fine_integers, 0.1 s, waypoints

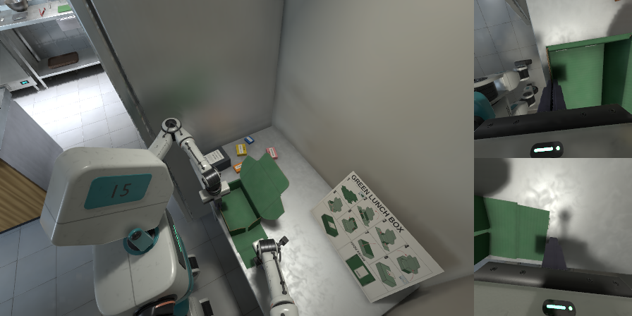R 410 -141 20, 0 3 -100, 1 -100 -3, 0. L 336 183 52, 1 0 -100, 100 0 1, 2. Base. Camera 252 -331 1066, 22 58 -78, 91 -41 -4
41024,-14083,1950,-31121,-167,-73,0,33564,18252,5192,22122,22207,160,220,0,0,0

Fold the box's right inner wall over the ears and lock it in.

41062,-12466,1129,-31066,-15,-2,23,33514,18298,4090,22062,22321,68,0,1,0,4
